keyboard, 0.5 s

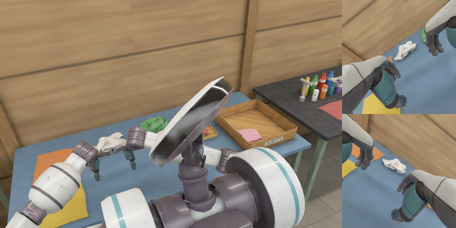R -244 945 1028, 0 100 0, -38 0 93, 60, tips 21 18 153, 30 98 155, 6 98 154. L -408 946 961, 0 100 1, 39 1 -92, 60, tips 21 -18 153, 30 -98 154, 6 -98 155. Base. Camera 1898, -2 55 84, 100 4 0

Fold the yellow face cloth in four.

B 1 87 0.0
